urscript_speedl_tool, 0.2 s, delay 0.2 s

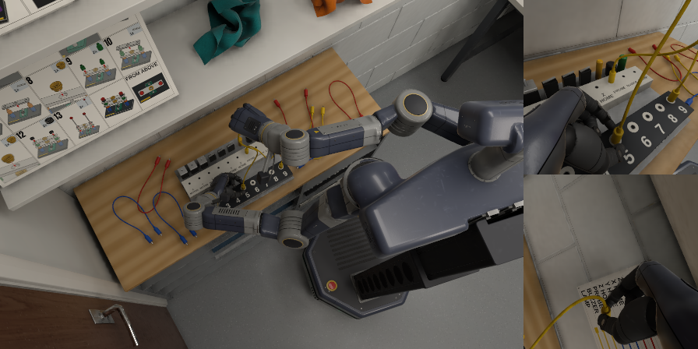R -46 1047 500, -9 86 49, -89 -29 35, 1, tips 16 35 124, 17 58 126, 7 45 63, -10 43 56, -22 41 51. L -61 1388 428, 68 72 10, 17 -3 -98, 11, tips 16 -29 124, 15 -66 125, 6 -43 72, -10 -40 63, -21 -39 57. Base. Camera 1444, 1 95 32, 100 -1 0

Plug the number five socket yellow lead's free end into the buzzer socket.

speedl(in_tool([0.002, -0.049, 0.183, 0.26, 0.50, 0.34]), a=5) # right
rq_move(254) # right
set_thumb([0.000, 0.000, 0.000]) # right
set_index([0.000, 0.000, 0.000]) # right
set_middle([0.000, 0.000, 0.000]) # right
set_ring([0.000, 0.000, 0.000]) # right
set_little([0.000, 0.000, 0.000]) # right
speedl(in_tool([0.049, 0.002, -0.050, 0.01, 0.02, -0.02]), a=5) # left
rq_move(225) # left
set_thumb([0.000, 0.000, 0.000]) # left
set_index([0.000, 0.000, 0.000]) # left
set_middle([0.000, 0.000, 0.000]) # left
set_ring([0.000, -0.001, 0.006]) # left
set_little([0.004, 0.001, 0.007]) # left
set_base([0.000, 0.000, 0.00])
